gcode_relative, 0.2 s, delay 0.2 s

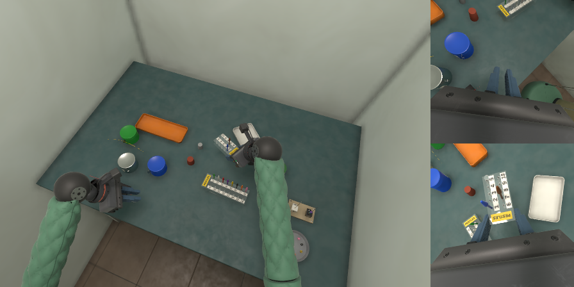R 917 -159 121, 34 44 -83, 79 -61 -1, 49. L 694 147 125, 26 -53 -81, -90 -43 -1, 14. Camera 484 -157 923, 50 8 -86, 17 -98 1

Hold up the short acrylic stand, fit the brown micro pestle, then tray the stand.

T1 G91 G1 X34.2 Y-26.7 Z-5.9 A0.0 B0.1 C-6.8 S39.7
T2 G91 G1 X0.0 Y-0.2 Z0.1
